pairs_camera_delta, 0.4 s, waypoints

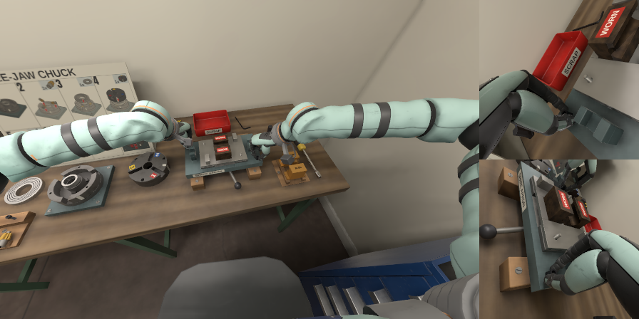R 59 -10 523, -2 60 80, -84 -44 31, 0, tips 13 30 104, 13 48 106, 6 37 53. L -176 -52 550, -2 60 80, -14 79 -59, 0, tips 14 -30 104, 14 -48 105, 5 -38 52. Base. Camera 489, 2 -59 -80

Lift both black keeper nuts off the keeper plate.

R: position x=+0 y=+0 z=+1 rotation rx=-0.1 ry=+1.4 rz=+1.9 grip=+2 thumb thumb_x=+0 thumb_y=-1 thumb_z=+0 index index_x=+0 index_y=+2 index_z=+0 middle middle_x=+0 middle_y=+0 middle_z=+0 | L: position x=+0 y=+0 z=+0 rotation rx=-0.1 ry=-1.1 rz=-1.5 grip=+2 thumb thumb_x=+0 thumb_y=+1 thumb_z=+0 index index_x=-1 index_y=-2 index_z=+0 middle middle_x=+0 middle_y=+0 middle_z=+0 | base forward=+0 left=+0 turn_left=+0.0
